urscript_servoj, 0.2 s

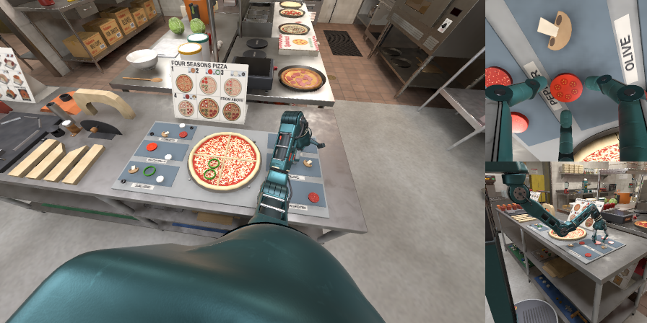R joints -5 40 84 -27 -92 -144, 615 -5 45, 0 0 -100, -77 64 0, 60, tips 0 -39 153, 33 19 153, -33 19 152. Torso joints 626. Base. Head 23 55. Camera 96 28 650, 53 22 -82, 39 -92 0
servoj([-0.0836, 0.6952, 1.4601, -0.4680, -1.6138, -2.5152])
rq_move(151)
set_thumb([0.000, -0.039, 0.153])
set_index([0.033, 0.019, 0.153])
set_middle([-0.033, 0.019, 0.152])
set_torso([0.626])
set_base([0.000, 0.000, 0.0000])
set_head([0.4015, 0.9594])

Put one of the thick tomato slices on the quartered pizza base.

servoj([-0.0872, 0.6742, 1.4415, -0.4694, -1.5783, -2.4936])
set_index([0.032, 0.019, 0.152])
set_base([0.000, 0.000, -0.0003])
